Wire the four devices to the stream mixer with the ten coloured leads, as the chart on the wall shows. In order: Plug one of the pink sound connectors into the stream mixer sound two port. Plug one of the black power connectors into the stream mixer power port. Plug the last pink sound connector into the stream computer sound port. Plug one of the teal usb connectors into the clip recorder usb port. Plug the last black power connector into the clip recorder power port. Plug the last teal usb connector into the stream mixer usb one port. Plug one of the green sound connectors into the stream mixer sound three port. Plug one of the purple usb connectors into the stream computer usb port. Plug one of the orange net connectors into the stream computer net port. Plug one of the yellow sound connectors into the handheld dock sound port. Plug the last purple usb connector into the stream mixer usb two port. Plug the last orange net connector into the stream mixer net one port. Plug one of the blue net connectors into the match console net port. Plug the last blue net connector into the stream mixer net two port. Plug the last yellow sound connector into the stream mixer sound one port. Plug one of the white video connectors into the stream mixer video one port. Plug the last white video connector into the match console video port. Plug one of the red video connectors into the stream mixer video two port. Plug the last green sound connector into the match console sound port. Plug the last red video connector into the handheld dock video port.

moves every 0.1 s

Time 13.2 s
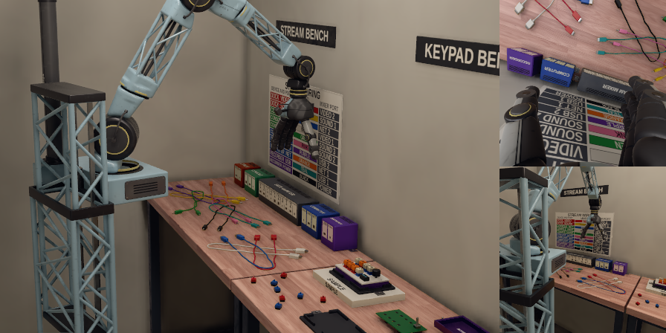C513 R542637896499600499442500581152t500408676i530590678m500590678r470590678e458505847

hold
B495500500
B482500500
B466500500
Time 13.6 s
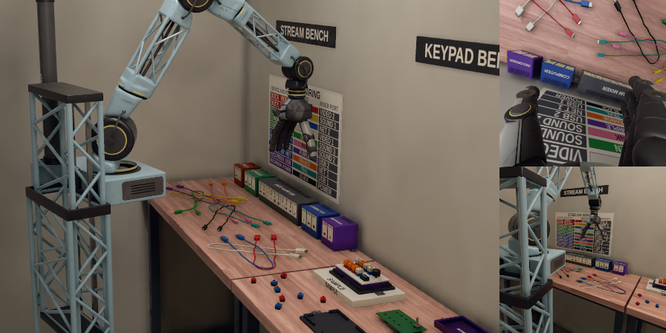C513 R539637893499600499442500581152t500408676i530590678m500590678r470590678e456505845

B455500500
B453500500
B461500500
B476500500
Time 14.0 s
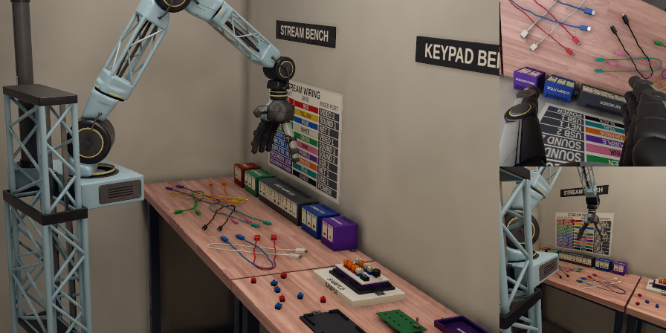C513 R524637883500600500442500581152t500408676i530590678m500590678r470590678e441505835

hold
hold
hold
hold
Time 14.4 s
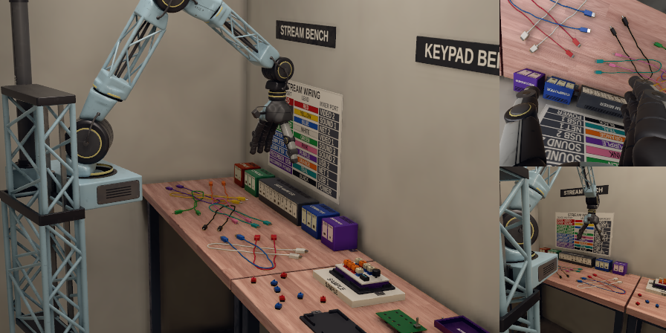C513 R523637882499600499442500581152t500408676i530590678m500590678r470590678e440505833

hold
hold
hold
Ri500506497r500506497
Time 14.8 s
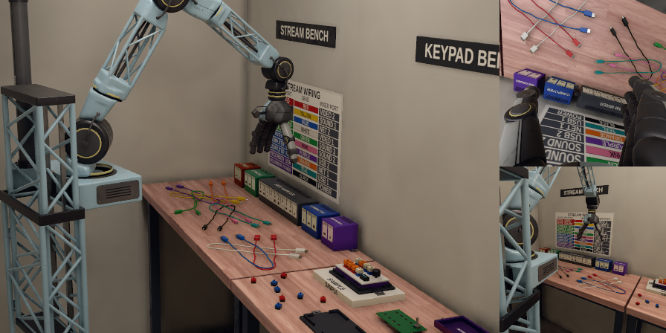C513 R523637882499600499442500581152t500408676i530590678m500590678r470590678e440505833

Ri500517492r500517492
Ri500522488r500522488
Ri500522487r500522487
Ri500517488r500517488
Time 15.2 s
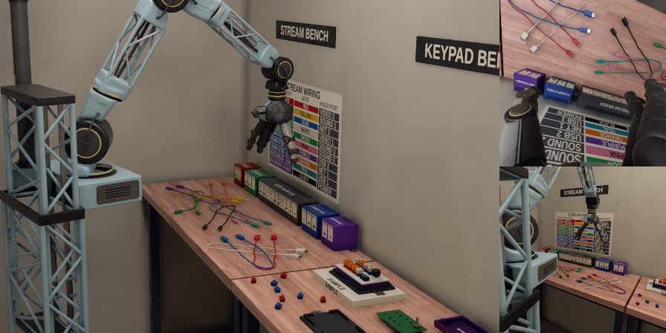C513 R523637882499600499442500581152t500407676i530615665m500590678r470615665e440505833

Ri500513490r500513490
hold
Ri500504496r500504496
R499500499500501500500t500502500m500499500
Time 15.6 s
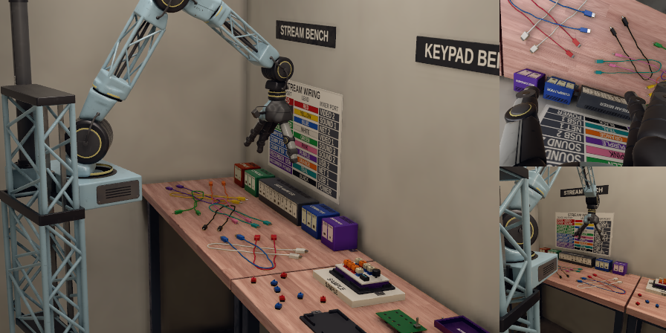C513 R523637882499600499442500581152t500407676i530623658m500590678r470623658e440505833

R497501493500506500500t500505500m500495500
R494502485500512500500t500508500m500492500
R492503478500517500500t500510500m500490500
R490504476500519500500t500511499m500490499
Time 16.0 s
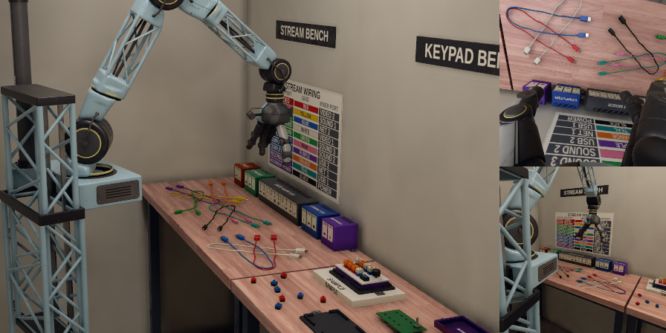C513 R521638876499600500458500591139t500417676i530620661m500580679r470620661e437504833

R490505475500520500500t500509499m500490499
R490505475500521500500t500507500m500490500
R490504474500521500500t500506500m500490500
R490504474500521500500t500506500m500489500
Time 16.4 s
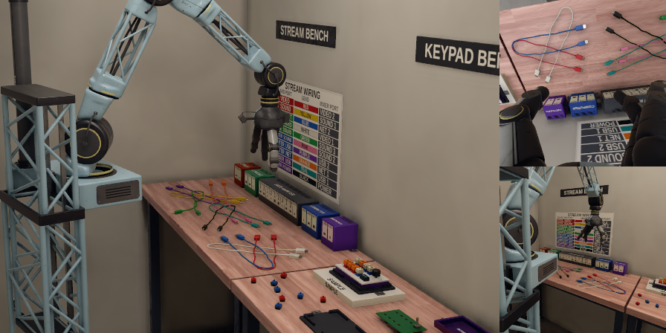C513 R517640865500600500487500599117t500426676i530620661m500567678r470620661e432501831

R490505474500520500500t500507500m500488500
R490505474500520500500t500508500m500488500
R490505474500521501500t500508499m500489500
R490504474500521500500t500508500m500489500
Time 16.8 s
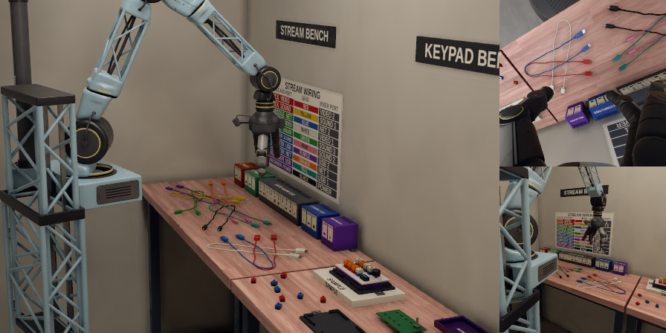C513 R512642855499600500517500599095t500435676i530620661m500553678r470620661e427499829

R490504474500520500500t500509500m500489495
R490504474500520500500t500509500m500488490
R490505475500521500500t500510500m500489486
R490505475500521500500t500510500m500490487
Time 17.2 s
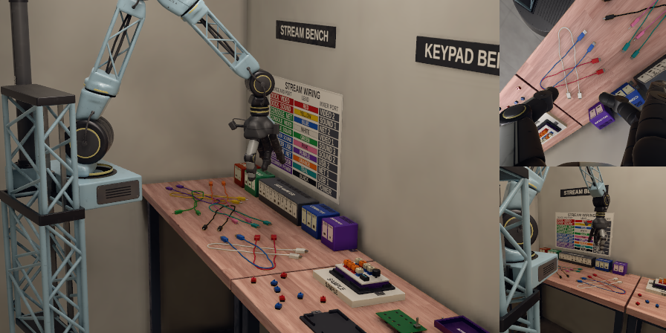C513 R508644844500600501545499589069t500444676i530620661m500537666r470620661e423497828

R489505475500520501500t500509499m500490492
R490504474500520500500t500510493m500490496
R490505474500521500500t500510489m500491499
R490504474499521500500t500511485
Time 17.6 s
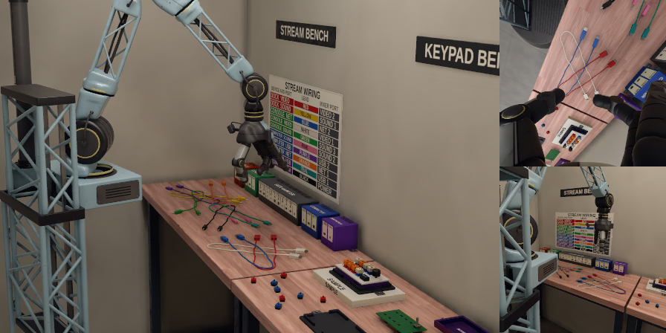C513 R504646834500600501570499572045t500458668i530620661m500526660r470620661e420496827

R490505474499520500500t500510487m500495500
R490504474500520500500t500510492
R489505474500521501500t500508497
R490504475500520500500t500506500
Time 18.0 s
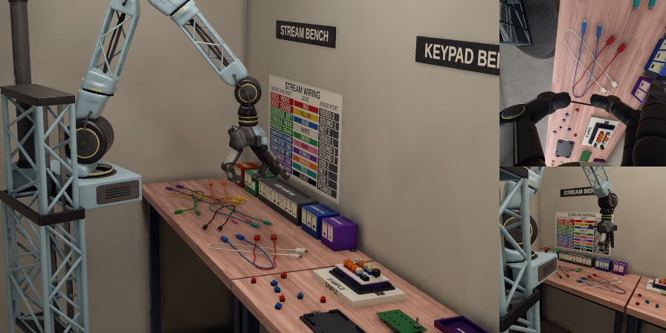C513 R499648823500600500588500548030t500469657i530620661m500522660r470620662e418496825

R492504480500516500500t500505501
R493503484500513500500t500506501
R497501491t500503499i500504496m500495498r500504496
R499500497499503500500t500501500i500505495m500500499r500505495
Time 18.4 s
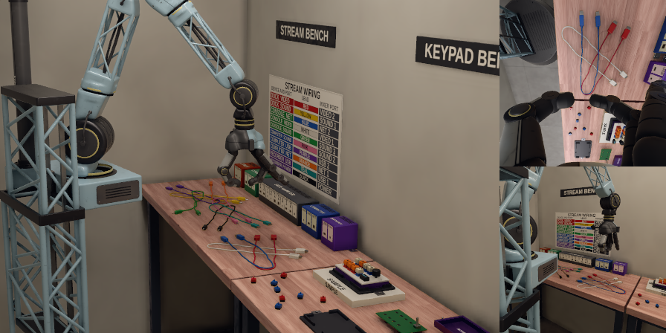C513 R497649818500600501594499534023t500474658i530619662m500520659r470619662e417495824

Rt500500499m500499499
Rt500502500i500508493m500502501r500508493
Rt500502500
R501504500i500505496r500505496e501504499
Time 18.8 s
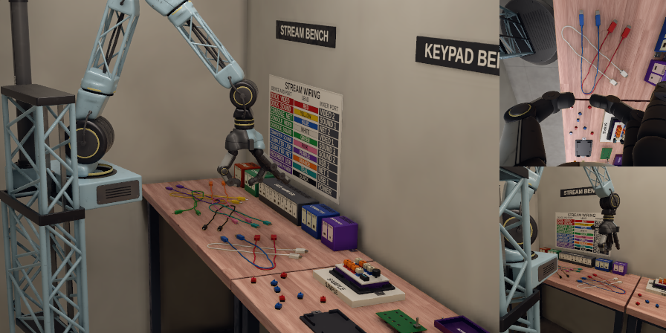C513 R497649818500600500594500533023t500475658i530625657m500521660r470625657e417495824

R500511500e501511499
R500519499e501518499
R500524500e502522499
R500526500e503523500
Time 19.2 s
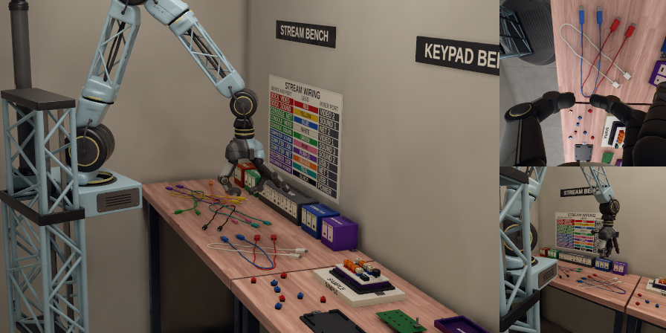C513 R497657818500600500594500534022t500476658i530625657m500522660r470625657e418502824

R500525500e503523500
R500522500e501522500
R500520500e499521500
R500521500e500521500
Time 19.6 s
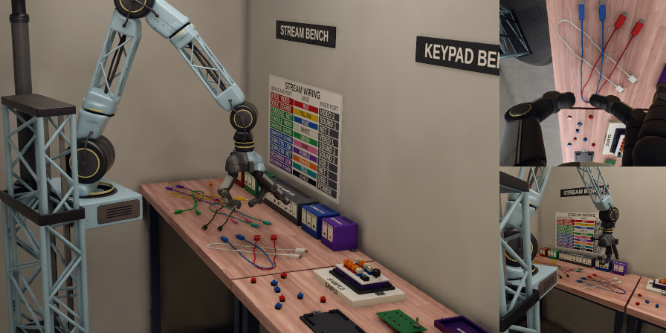C513 R497667818500600500594500534022t500476658i530625657m500522660r470625657e419511824

R500520500e500521500
R500521500e500521500
R500520500e499521500
R499518500e498521500
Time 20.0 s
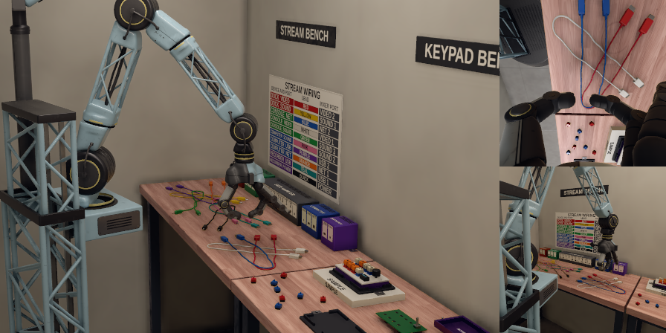C513 R497675818500600500594500534022t500476658i530625657m500522660r470625657e419519824

R500512500e494518500
Re496510500
R500501500
hold
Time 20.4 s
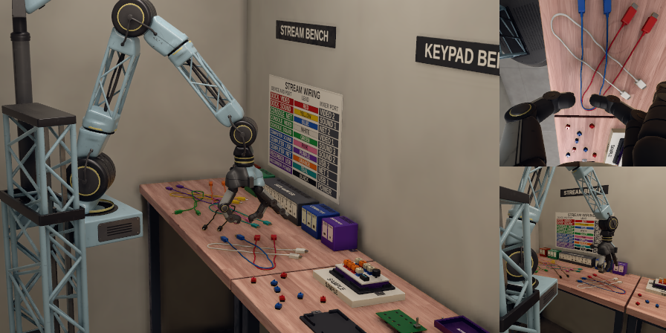C513 R497677817500600500594500534022t500476658i530625657m500522660r470625657e417524824

hold
hold
R500507499t500502500m500498500
R500516498501500499500t500505500m500495500
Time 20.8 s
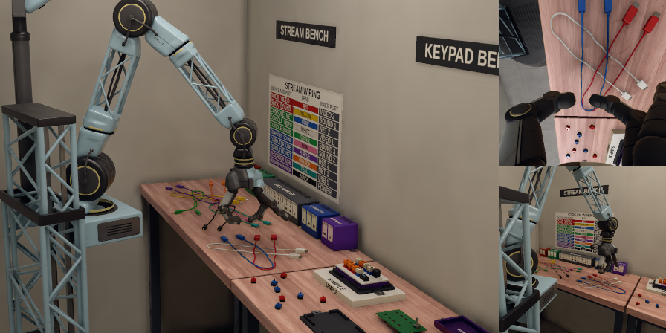C513 R497679817500600500594500534021t500477658i530625657m500521660r470625657e418524824

R500527496
R499534495501499498500t500501499m500498499
R500536495501500497500t500506497i500497503m500490495r500497503
R500534495t500501500i500499500m500499500r500499500
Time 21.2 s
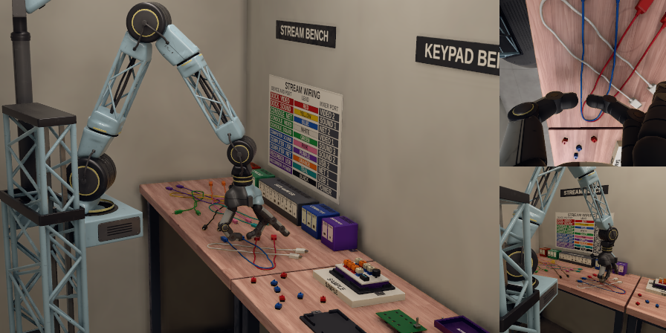C513 R497693815503600502594497534009t500481656i530624658m500513658r470624658e427528822

R499526496500500498500t500502499i500499501m500495498r500499501
R500518497t500499502i500502498m500504503r500502498
R500508498m500503502
hold
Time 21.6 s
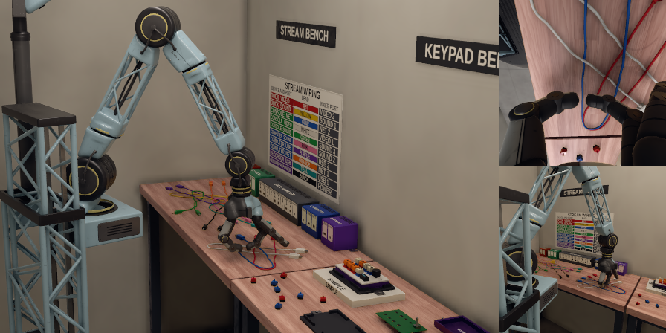C513 R497699814504600502594495534011t500481658i530623659m500516660r470623659e434531820

Ri500502498r500502498
hold
hold
R501506500500497500500
R502511501500494500500
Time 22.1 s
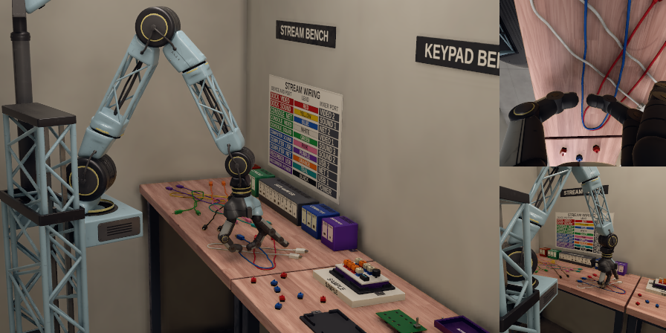C513 R497700814504600502593495535012t500481658i530622659m500516660r470622659e435531820

R502513500500495500500
R501511500500497499500
R500510500
R500509500
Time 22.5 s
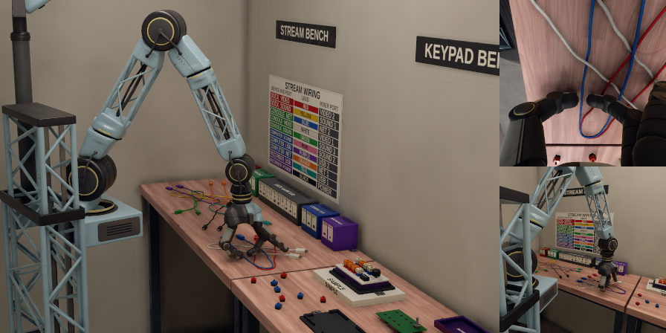C513 R498705814505600502591495540012t500481658i530622659m500516660r470622659e439533819

R500506500
Rt500502500i500502498m500498500r500502498
Rt500504501m500495500
hold
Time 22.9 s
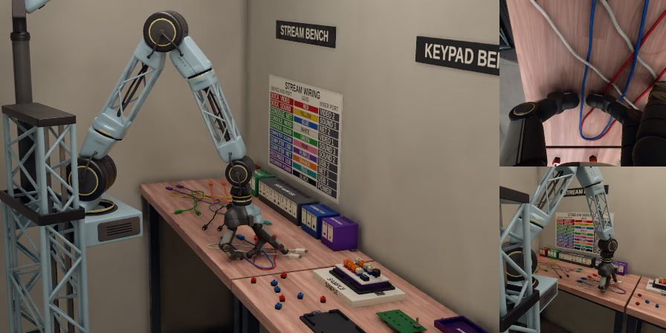C513 R497706814505600502591495540008t500483657i530622660m500515660r470622660e440534819

Rt500503501m500495500
Rt500503501m500495500
Rm500495500
Rt500503501m500495500
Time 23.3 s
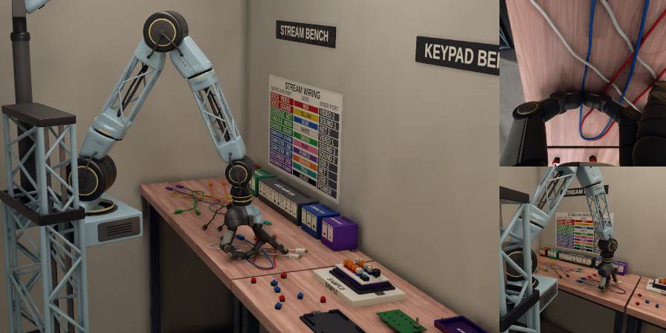C513 R497706814505600502591495540000t500487657i530622660m500509660r470622660e440534819

Rt500503501m500495500
Rt500503501m500495500
Rt500501499m500495497
Rt500508495i500499500m500485490r500499500
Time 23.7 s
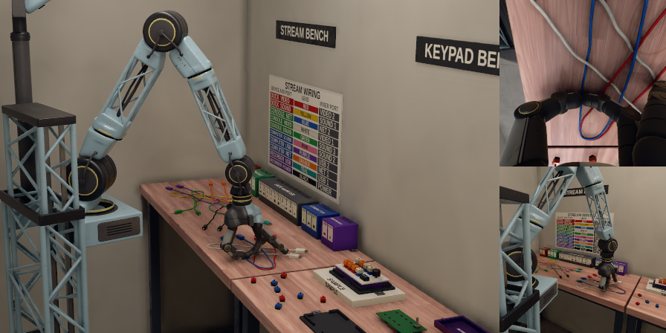C513 R498705814505600502591495540000t500488657i530622660m500507661r470622660e440534819

Rt500514491i500496503m500476482r500496503
Rt500516490i500493505m500473480r500493505
Ri500493505r500494505
Ri500494504r500495504
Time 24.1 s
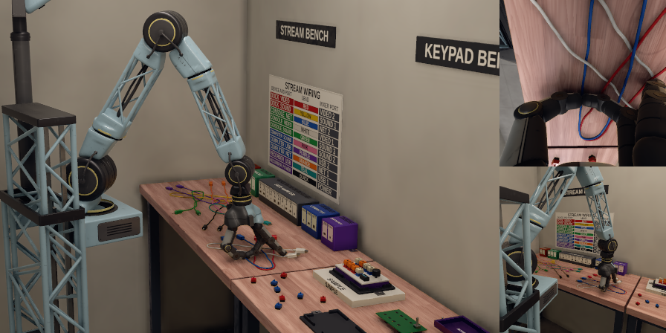C513 R498706815506600502591494540000t500488657i530614666m500507661r470613667e440534818

Rt500516490i500495503r500496503
Ri500496503m500473479r500496503
hold
Rr500496503
hold
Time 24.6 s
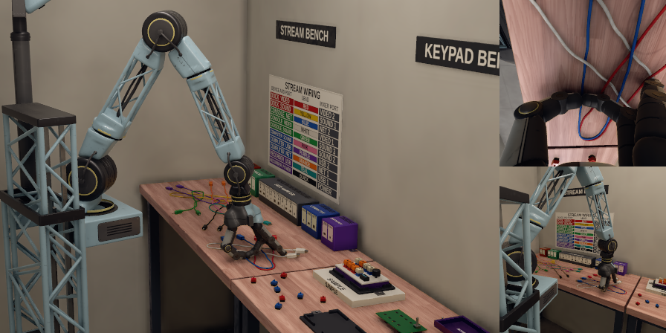C513 R498705815507600503591492540000t500488657i530612668m500507661r470612667e439534817

R499502500t500516490i500496502
R498494500
R497485499
R493475497t500517489m500472478r500497502
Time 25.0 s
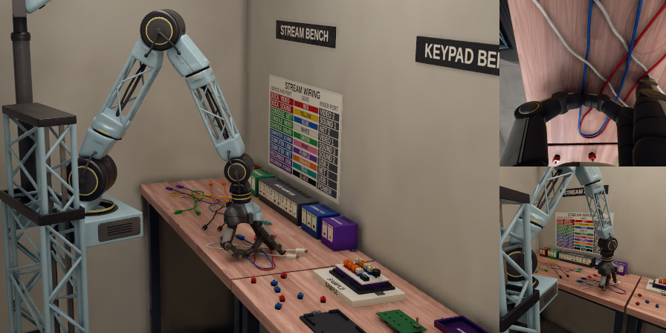C513 R497703814506600502591493540000t500488657i530604673m500507661r470609669e437532818

R489468495
R484461494500500501500
R483457496500499501500
R487455502500498501500r500499500
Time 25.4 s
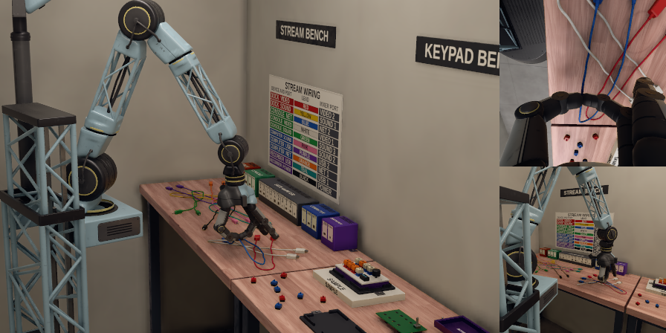C513 R492688812505600502591494541000t500489658i530602674m500507661r470608670e420525820

R493454508500497501500
R498454513500496501500r500498501
R501455517500496501500r500495503
R502456519500496501500r500494503
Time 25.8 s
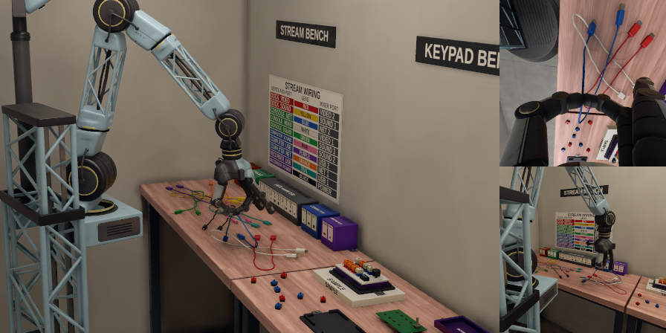C513 R490669817505600502589495545000t500489658i530602674m500507661r470605672e402520823

R502456519500495500500r500496502
R502457517500495500500r500497501
R502461516501496501500r500496502
R502470513501497501500
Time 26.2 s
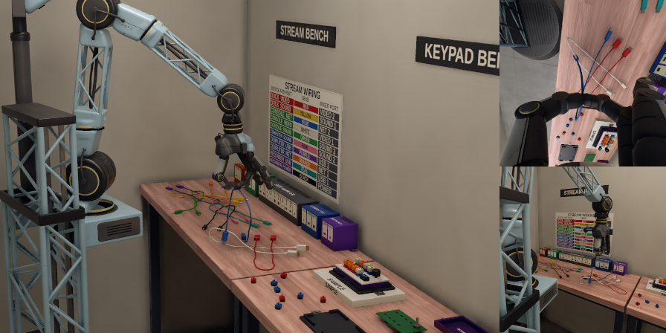C513 R491651824505600502586495551000t500489658i530602674m500507661r470599674e390519825

R502480509r500496502
R501490504500499500500
hold
hold
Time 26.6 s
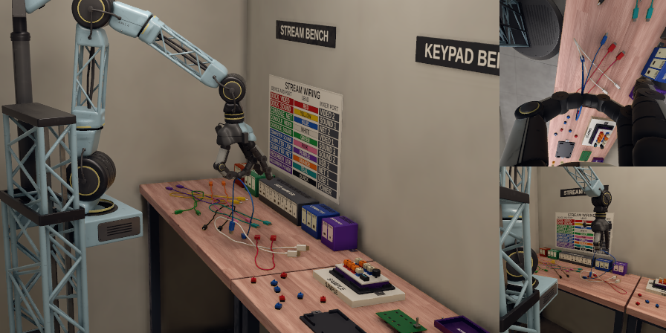C513 R492646827505600503585495552000t500489658i530602674m500507661r470596676e388518826

Rr500499500
hold
Rr500499500
hold
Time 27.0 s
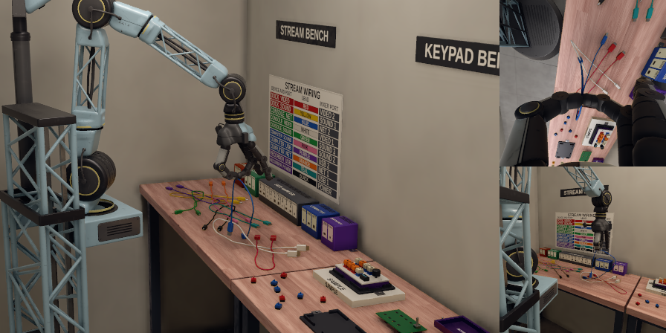C513 R492646827505600503585495552000t500489658i530602674m500507661r470595676e388518826

hold
hold
hold
R495492502500498500500
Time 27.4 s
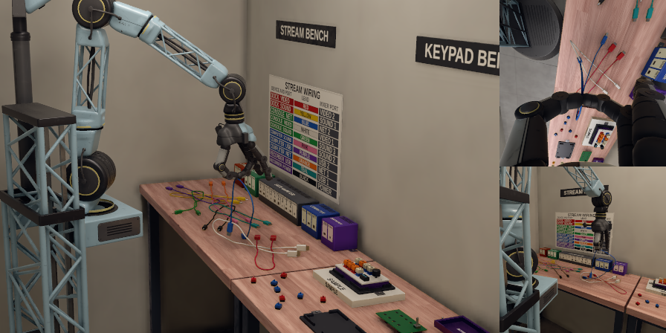C513 R492646827505600503585495552000t500489658i530602674m500507661r470594676e388518826

R490483504500495500500
R484472506500491500500
R481466507500489500500
R479461508500488500500
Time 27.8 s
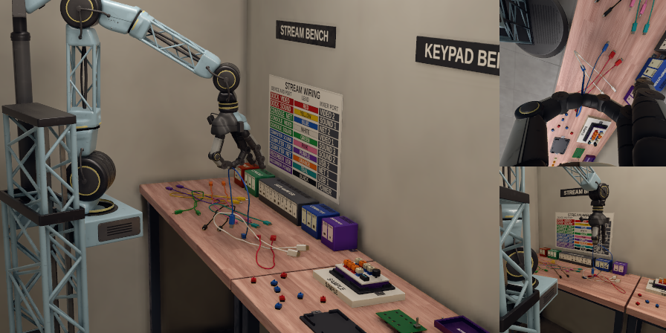C513 R486636829504600503579495561000t500489658i530602674m500507661r470594676e377518826

R478460508500488500500
R479463509500489501500
R482467509500490501500
R483470514500491501500e478504494
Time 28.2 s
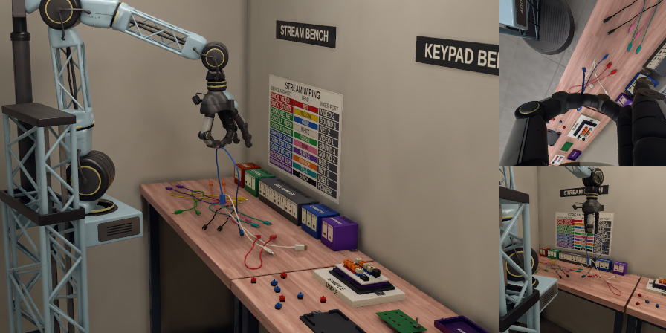C513 R477621832504600504568494573000t500489658i530602674m500507661r470594676e363519826

R484472524500491501500
R487478525500492501500
R494488515
hold
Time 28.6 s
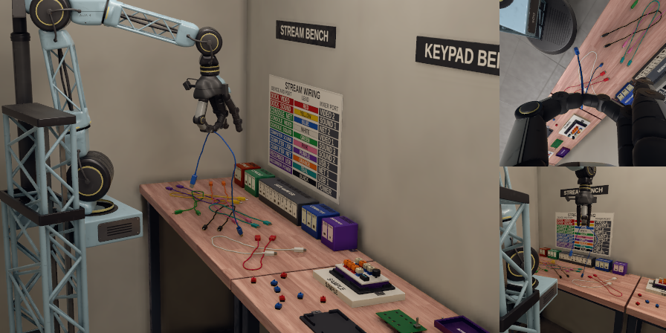C513 R472611841503600504560495580000t500489658i530602674m500507661r470594676e357521824

hold
R500501500
hold
hold
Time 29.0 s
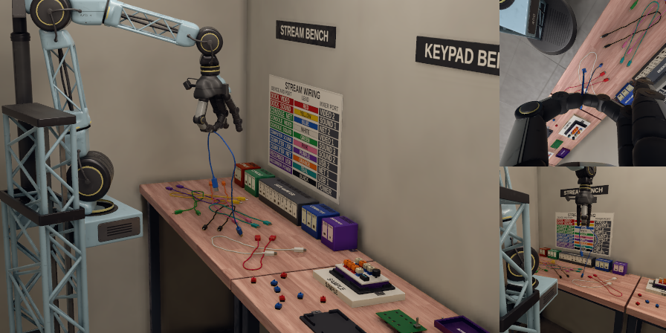C513 R472612841503600504560495580000t500489658i530602674m500507661r470594676e357520824

hold
hold
hold
hold
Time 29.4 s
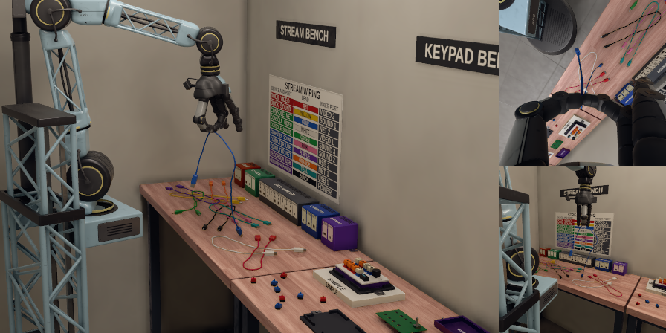C513 R472612841503600504560495580000t500489658i530602674m500507661r470594676e357520824

hold
hold
hold
hold
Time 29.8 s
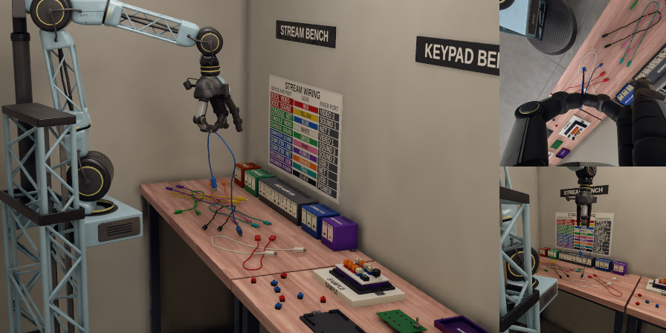C513 R472612841503600504560495580000t500489658i530602674m500507661r470594676e357520824

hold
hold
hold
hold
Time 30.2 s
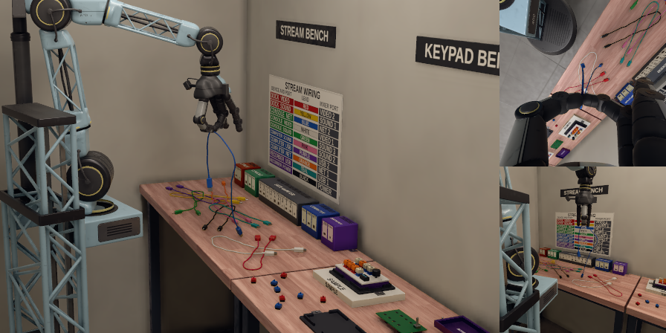C513 R472612841503600504560495580000t500489658i530602674m500507661r470594676e357520824

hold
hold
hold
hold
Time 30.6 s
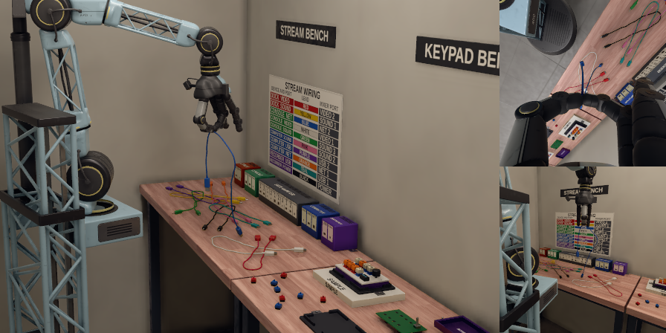C513 R472612841503600504560495580000t500489658i530602674m500507661r470594676e357520824

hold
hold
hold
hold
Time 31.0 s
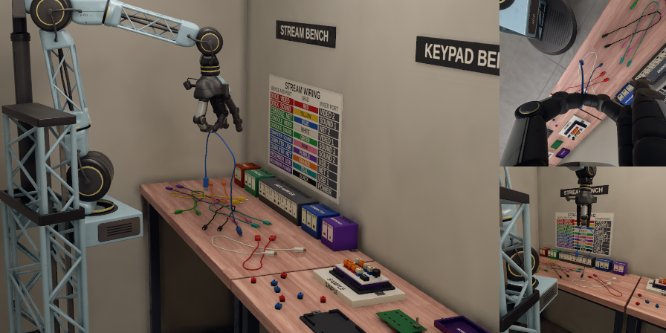C513 R472612841503600504560495580000t500489658i530602674m500507661r470594676e357520824

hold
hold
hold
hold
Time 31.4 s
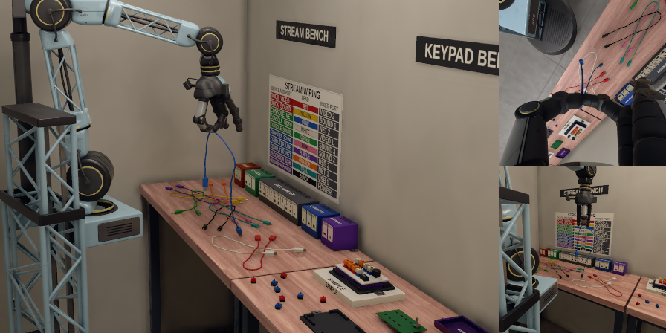C513 R472612841503600504560495580000t500489658i530602674m500507661r470594676e357520824

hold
R504495507500496500500
R508490515500492500500
R513485524500488500500
